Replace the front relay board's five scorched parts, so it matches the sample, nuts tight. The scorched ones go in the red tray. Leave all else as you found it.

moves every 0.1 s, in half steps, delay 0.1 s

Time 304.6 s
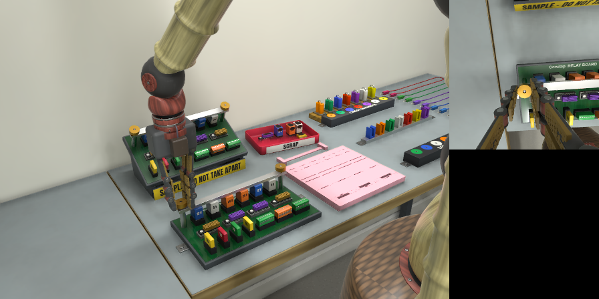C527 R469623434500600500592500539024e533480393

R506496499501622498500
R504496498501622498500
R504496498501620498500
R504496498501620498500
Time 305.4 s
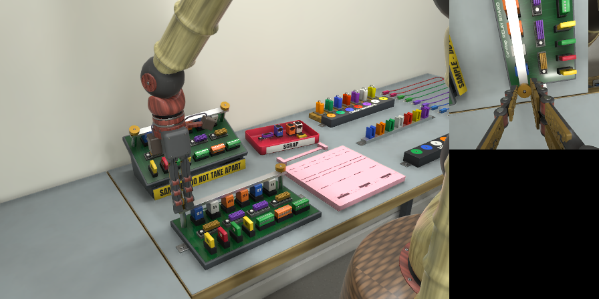C527 R469623434500600500531500405024e533480393

R504496498503620500500
R504496498501618498500
R502496497500596500500
R502496497500566500500
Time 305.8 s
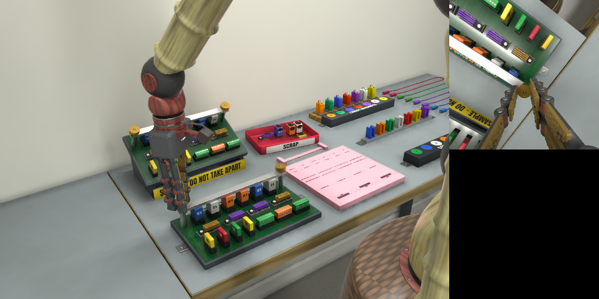C527 R469623434500600500452500412024e533480393

R501496498500546500500
R501496498500540500500
R501496498502540501500
R501496498502542501500
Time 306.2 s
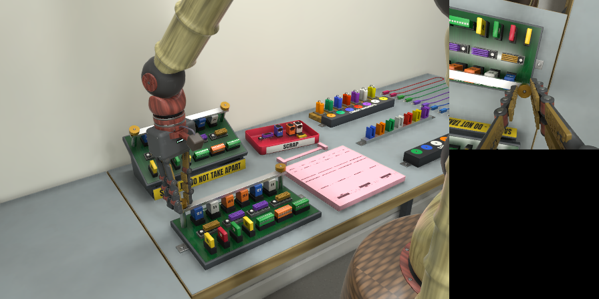C527 R469623434500600499426500433024e533481393

R501496498501564498500
R501496498500594500500
R501496498500614500500
R501496498502620501500
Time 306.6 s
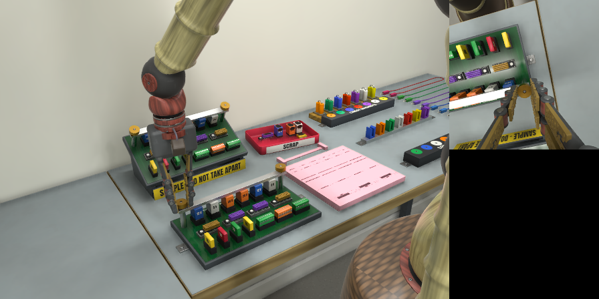C527 R469623434500600500402500478024e533481393

R501496498503620500500
R501496498503620500500
R501496498500620500500
R503496500500620500500
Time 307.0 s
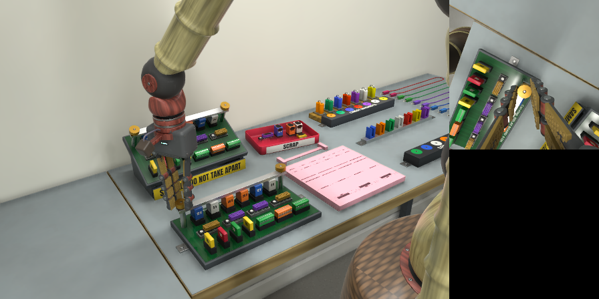C527 R469623434500600500412500548024e533480393

R503496500502620501500
R503496500502620501500
R503496500502620501500
R503496500501618498500
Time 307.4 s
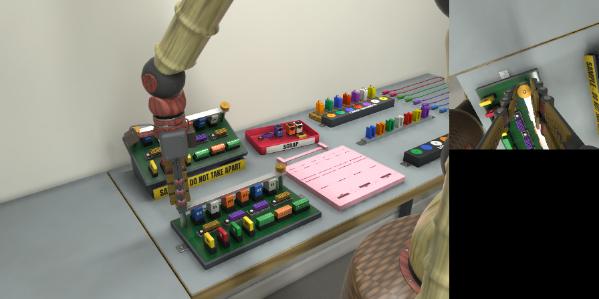C527 R469623434500600500487500599024e533480393

R503496500501582498500
R503496500500538500500
R504496501502508501500
hold
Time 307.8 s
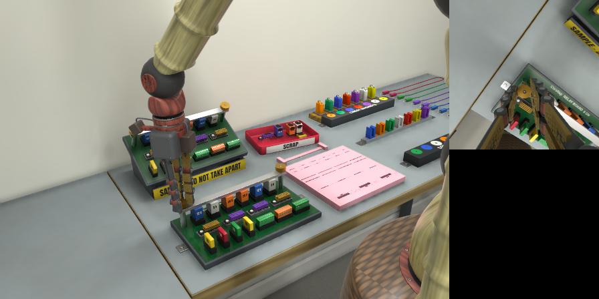C527 R469623434500600500534500594024e533481393

hold
R504496501500500500514
hold
hold
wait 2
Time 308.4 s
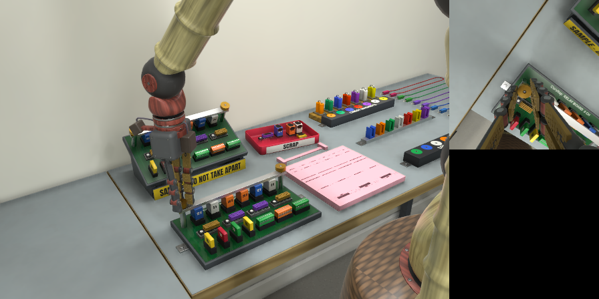C527 R469623434500600500534500594024e533481393

hold
hold
hold
R501496498500482500500
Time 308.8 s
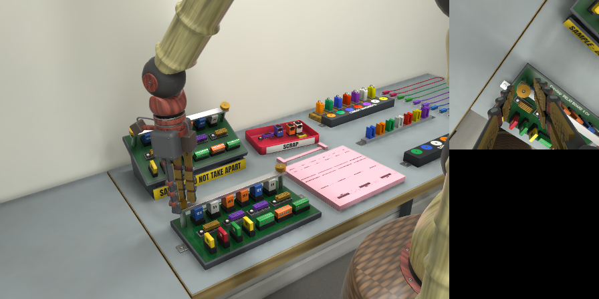C527 R469623434500600500534500594038e533480393

R501496498500440500500
R503496500500402500500
R503496500499384502500
R503496500499380502500
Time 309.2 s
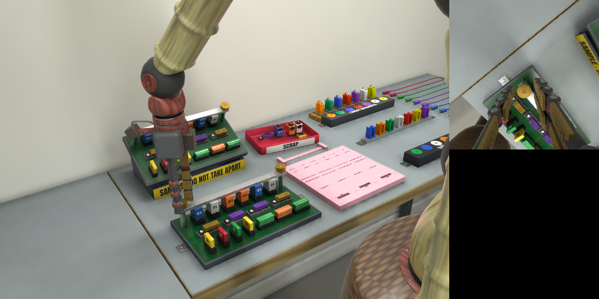C527 R469623434500600500499500600038e533481393

R503496500500380500500
R504496498500380500500
R504496498498380499500
R503496500497380500500
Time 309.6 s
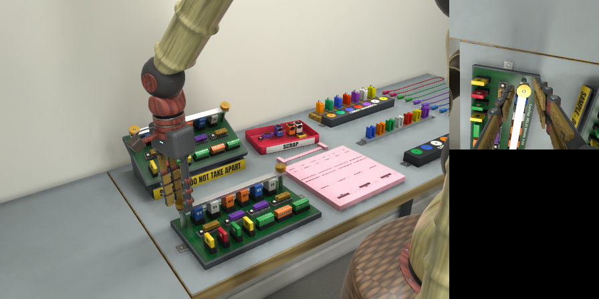C527 R469623434500600500433500574038e533480393

R503496500499380502500
R503496500499380502500
R503496500500380500500
R503496500500380500500
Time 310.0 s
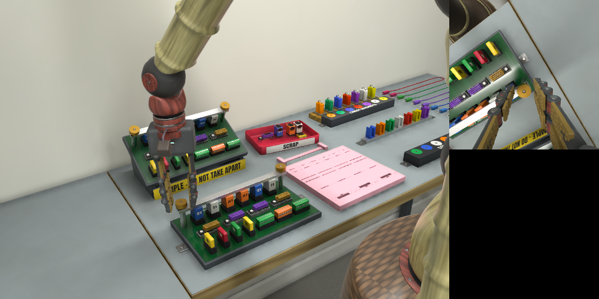C527 R469623434500600500400500500038e533480393

R503498500500380500500
R503496500500380500500
R503496500498380499500
R503496500498382499500
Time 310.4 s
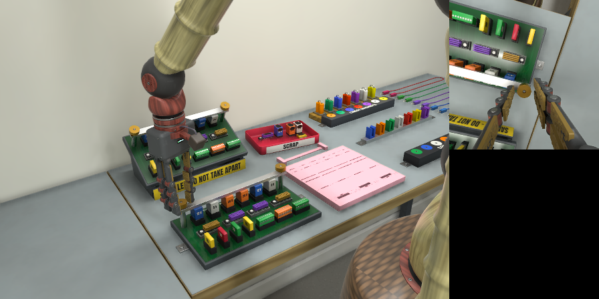C527 R469623434500600500441500420038e533480393

R503498500499382502500
R503496500499380502500
R503494500499380502500
R503496500500380500500
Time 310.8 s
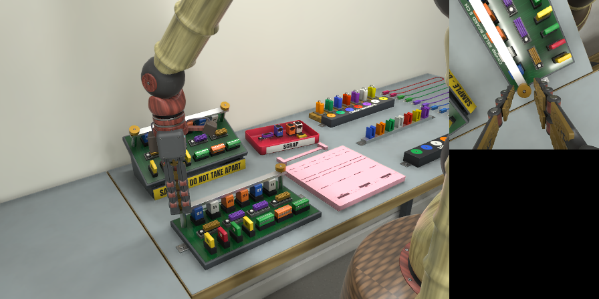C527 R469623434500600500519500402038e533480393

R503496500500380500500
R502496497500380500500
R501496498499380502500
R503496500499380502500
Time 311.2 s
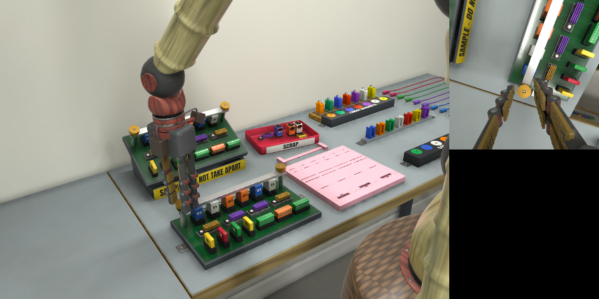C527 R469623434500600500585500448038e533480393

R504498501500380500500
R503496500500380500500
R502496497500380500500
R501496498500398500500
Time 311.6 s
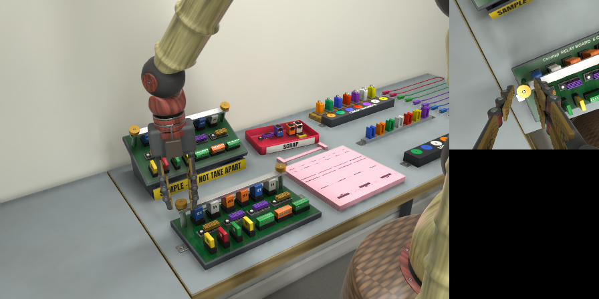C527 R469623434500600500596500528038e533480393

R504496498500440500500
hold
hold
hold
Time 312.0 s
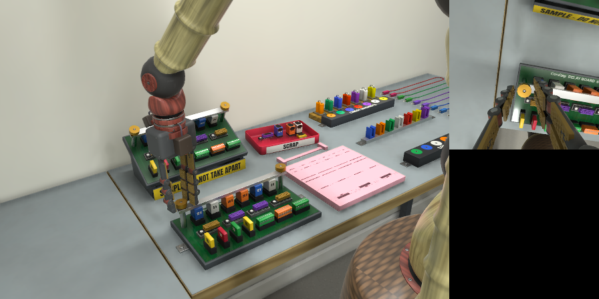C527 R469623434500600501573500569038e533480393

R503498500500500500476
hold
hold
hold
R503496500
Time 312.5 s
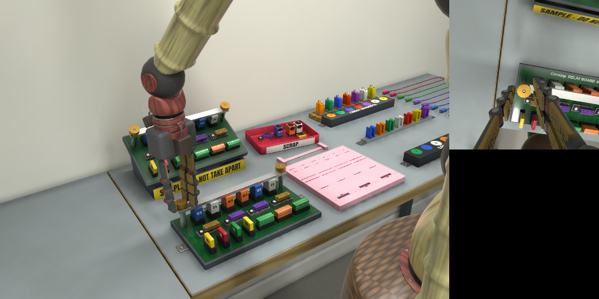C527 R469623434500600501573500569032e533480393

hold
hold
hold
hold
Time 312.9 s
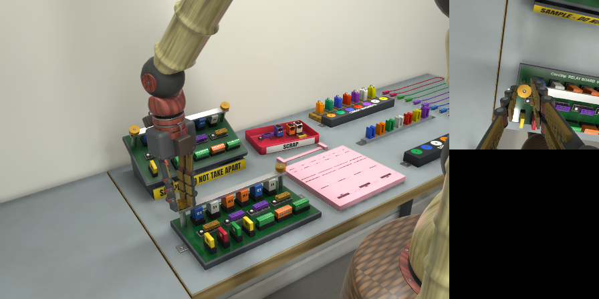C527 R469623434500600500573500569024e533480393

hold
R503496500500518500500
R503496500500560500500
R503496500500598500500
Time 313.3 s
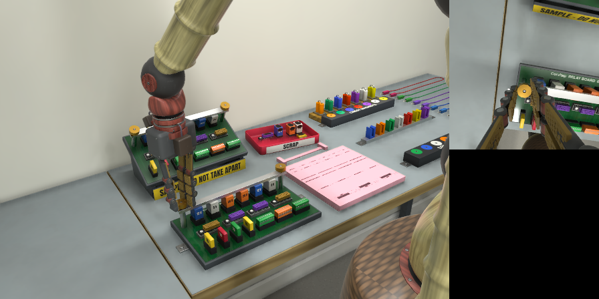C527 R469623434500600500573500568024e533480393

R503496500500616500500
R503496500502620501500
R504496501502620501500
R504496501502620501500
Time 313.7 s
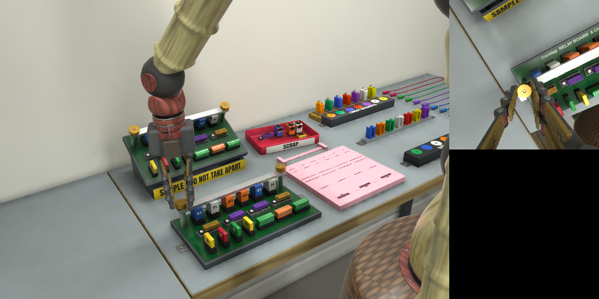C527 R469623434500600500600500498024e533480393

R504496501500620500500
R503496500500620500500
R504496498501620498500
R504496498501620498500
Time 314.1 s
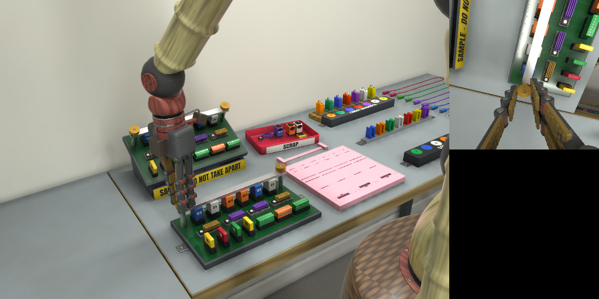C527 R469623434500600500566500425024e533480393

R504496498503620500500
R504496498502620501500
R504496498502620501500
R504496498500620500500
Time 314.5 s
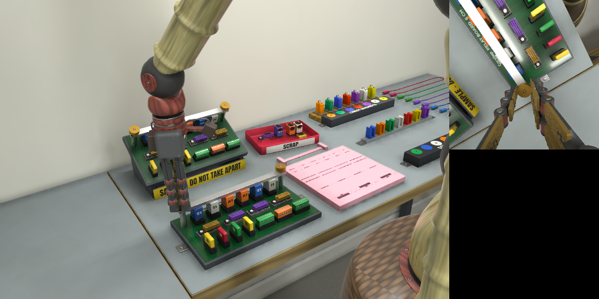C527 R469623434500600500489500401024e533480393

R504496498501620498500
R504496498501620498500
R504496498501620498500
R502496497501620498500
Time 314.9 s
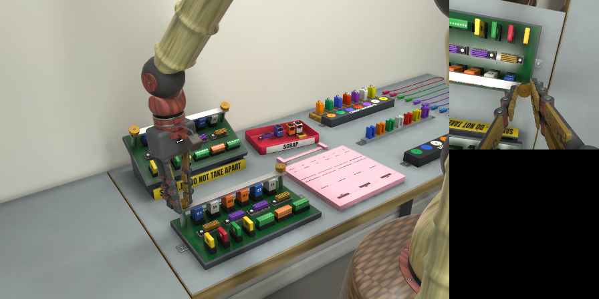C527 R469623434500600500420500441024e533480393

R502496497501620498500
R501496498501620498500
R501496498500620500500
R501496498500620500500
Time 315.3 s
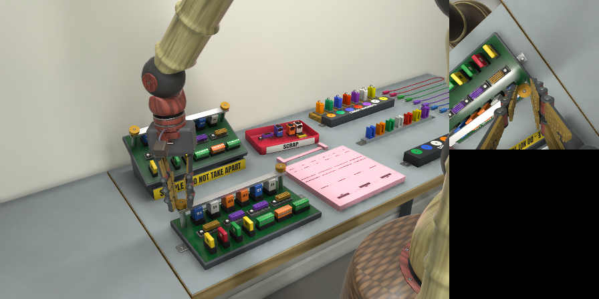C527 R469623434500600500402500519024e533480393

R501496498500620500500
R501496498503620500500
R501496498503620500500
R501496498502620501500
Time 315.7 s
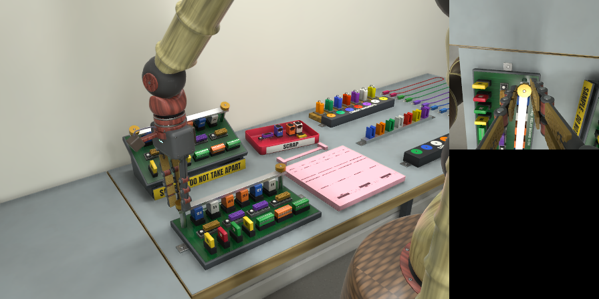C527 R469623434500600500448500585024e533480393

R503496500502620501500
R503496500502604501500
R503496500500560500500
R503496500500522500500
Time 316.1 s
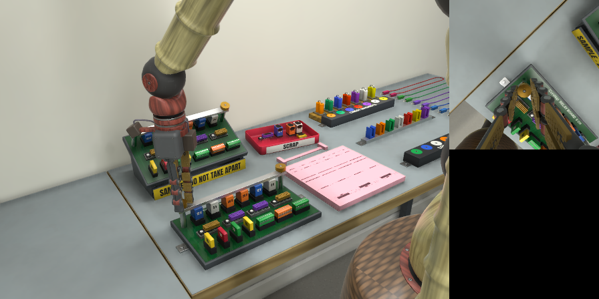C527 R469623434500600500525500597024e533480393

hold
hold
R503496500500498500514
hold
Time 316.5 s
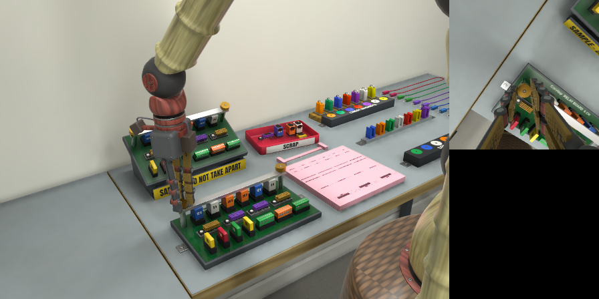C527 R469623434500600500534500594024e533480393

hold
hold
hold
hold
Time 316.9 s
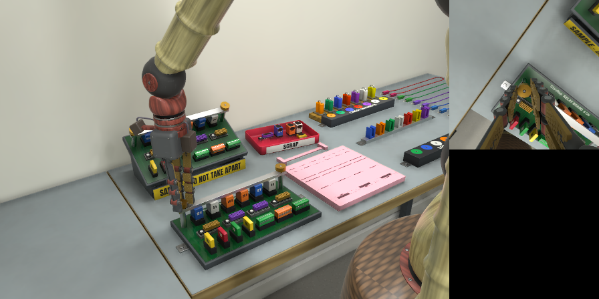C527 R469623434500600500533500594027e533480393

hold
hold
R503498500500498500500
R503498500500464500500
R503496500500420500500
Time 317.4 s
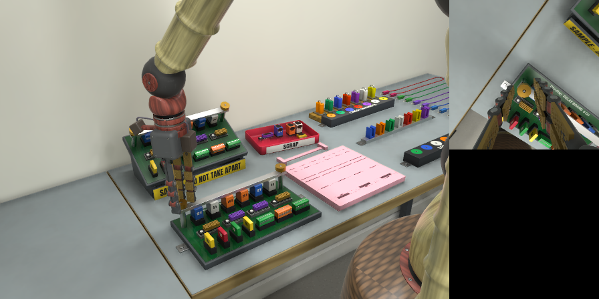C527 R469623434500600500533500594038e533480393

R503496500500388500500
R503496500500380500500
R503496500499380502500
R501496498499380502500
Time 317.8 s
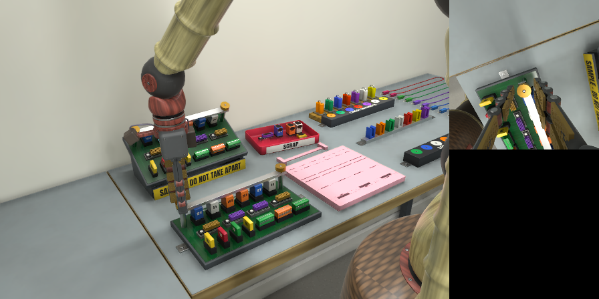C527 R469623434500600500468500595038e533481393

R503496500499380502500
R504496498500380500500
R504496498500382500500
R503498500500382500500
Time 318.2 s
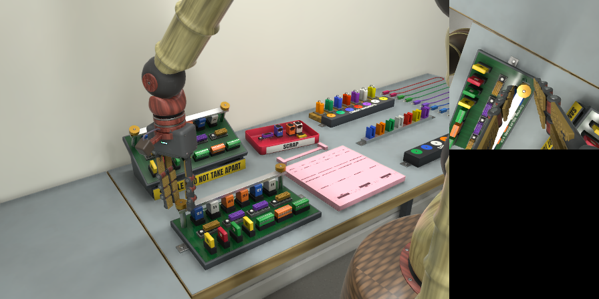C527 R469623434500600500409500540038e533480393

R503498500498380499500
R503496500498380499500
R503496500500380500500
R503496500499380502500
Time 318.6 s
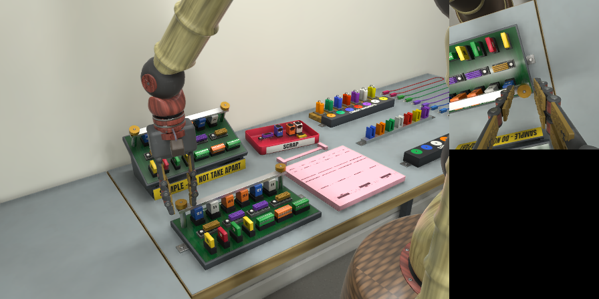C527 R469623434500600500405500470038e533481393

R503496500499380502500
R503496500500380500500
R503496500500380500500
R503498500498380499500
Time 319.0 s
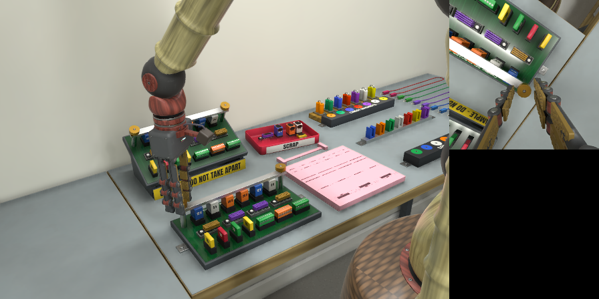C527 R469623434500600500468500405038e533480393

R503496500498380499500
R503498500500380500500
R501496498499382502500
R504496498499382502500
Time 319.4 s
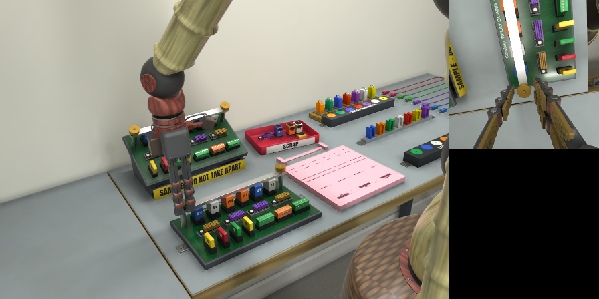C527 R469623434501600500548500412038e533481393

R503496500499380502500
R503496500499380502500
R503496500500380500500
R503496500500380500500
